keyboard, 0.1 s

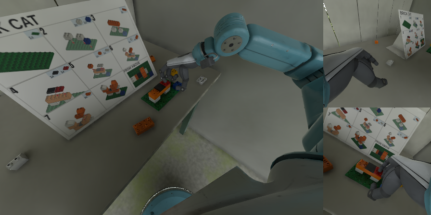R 35 290 306, -19 96 -20, -76 -2 65, 27, tips 16 18 106, 16 77 109, 6 43 74. L -452 246 -85, 61 71 35, 50 0 -86, 34, tips 15 -13 124, 15 -80 125, 6 -44 74. Base. Camera 339, 0 81 58, 100 0 0

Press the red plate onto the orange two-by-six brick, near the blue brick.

R> r2 w1 z2 L> x1
